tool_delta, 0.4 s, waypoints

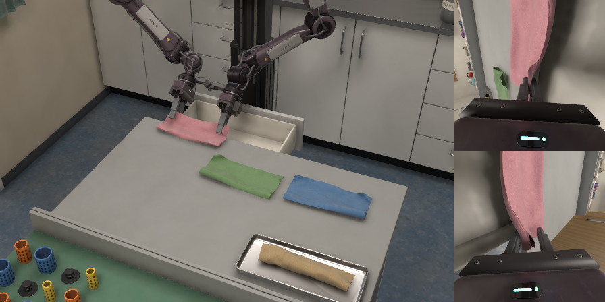R -203 1205 1725, -32 64 -70, -27 -77 -58, 34. L -39 1216 1654, -32 63 -70, 26 77 58, 4. Base. Camera 2069, -1 62 78, 100 1 0

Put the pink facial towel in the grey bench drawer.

R500498501500500500494 L500501502499500501496 B500500500
